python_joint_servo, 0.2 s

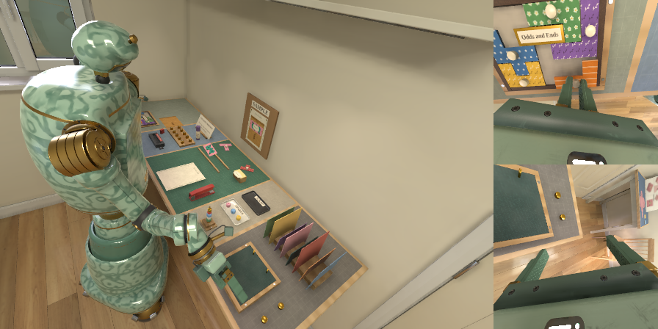R joints 25 -9 42 127 135 102 63, 436 -502 145, 56 -49 -67, 31 -63 72, 110. L joints 90 137 -123 91 113 -61 -27, -22 668 35, 0 0 -100, 12 -99 0, 13. Torso joints 326. Base. Camera 327 -767 777, 25 77 -59, 97 -19 15
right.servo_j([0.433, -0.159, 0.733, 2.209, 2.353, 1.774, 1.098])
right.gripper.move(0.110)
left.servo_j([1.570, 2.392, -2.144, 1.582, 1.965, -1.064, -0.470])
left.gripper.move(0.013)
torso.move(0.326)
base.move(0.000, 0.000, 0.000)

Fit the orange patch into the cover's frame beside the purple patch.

left.servo_j([1.587, 2.380, -2.167, 1.568, 1.955, -1.050, -0.472])
left.gripper.move(0.001)
